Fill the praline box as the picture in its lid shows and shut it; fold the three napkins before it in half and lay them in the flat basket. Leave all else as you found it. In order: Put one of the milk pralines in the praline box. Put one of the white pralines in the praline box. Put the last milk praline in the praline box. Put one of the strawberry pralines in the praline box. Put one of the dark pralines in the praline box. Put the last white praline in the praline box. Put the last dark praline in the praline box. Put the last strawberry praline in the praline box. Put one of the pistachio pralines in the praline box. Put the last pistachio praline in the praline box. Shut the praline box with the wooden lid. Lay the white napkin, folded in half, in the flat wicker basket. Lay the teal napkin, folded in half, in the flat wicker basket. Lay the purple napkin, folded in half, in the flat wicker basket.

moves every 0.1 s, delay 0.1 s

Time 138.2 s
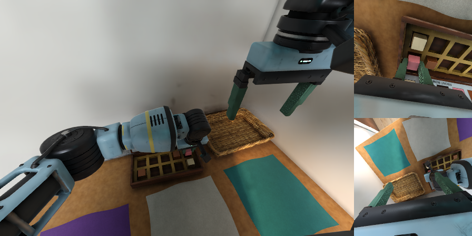C544 R538545300500600500400500493110e605525287 L507622328496598521402500480028e437564292 E494543

L500505500
L499505501
L499505501
L500504500
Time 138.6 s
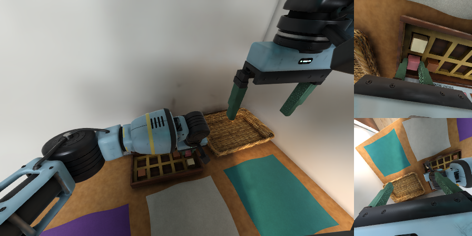C544 R538545300500600500400500493110e605525287 L507625328496598520402500480028e437566292 E494543

L500503500
L500503500
L500503500
L500500500
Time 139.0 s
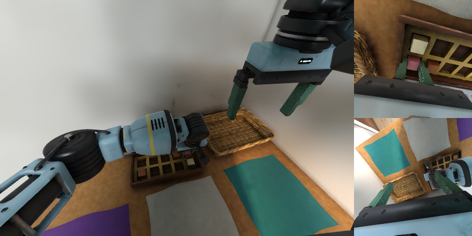C544 R538545300500600500400500493110e605525287 L507626328496598521402500480028e437566292 E494543

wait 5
L500500500500500500510
hold
hold
hold
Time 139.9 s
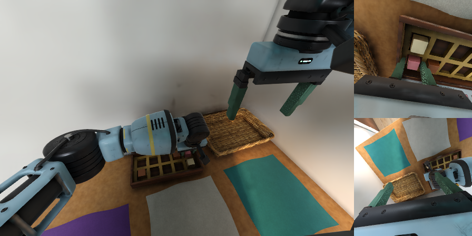C544 R538545300500600500400500493110e605525287 L507626328496598521402500480038e437566292 E494543

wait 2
L500496500
L500491500
L500484499
L498479498
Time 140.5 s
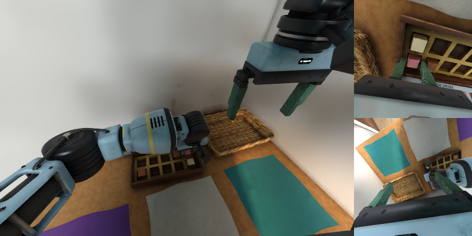C544 R538545300500600500400500493110e605525287 L507623328496598520402500480038e437565292 E494543

L490480495
L481485493
L470491491501499500500
L462496488e460497497
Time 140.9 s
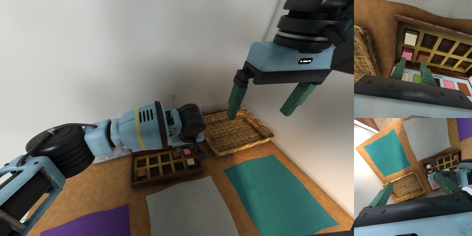C544 R538545300500600500400500493110e605525287 L499615325496598521402500480038e428562293 E494543

L458498487501499501500
L458498487501499501500
L458500486501498501500
L459499487
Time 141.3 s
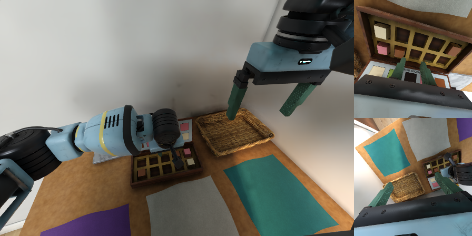C544 R538545300500600500400500493110e605525287 L480614319495597523403500478038e409562290 E494543

L458498487501499500500e460496485
L458498487501499500500e460493483
L458499487501499501500
L458499487
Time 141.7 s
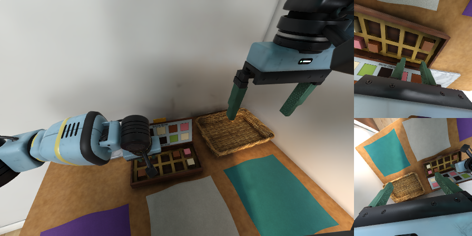C544 R539545300500600500400500493110e605525287 L461613314494597525403500476038e390560282 E494543

L458499487500499501500
L458498488501498501500
L459499492
L462499499501499500500e473492474
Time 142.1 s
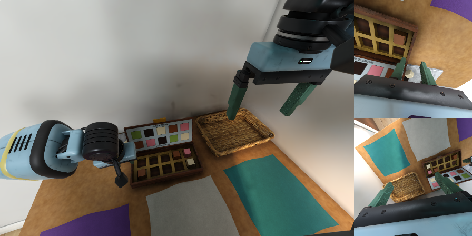C544 R538545300500600500400500493110e605525287 L443613309493596526403500475038e375559270 E494543

L468500513501499500500
L473501527501499501500
L475501534502499501500
L475501537502499501500
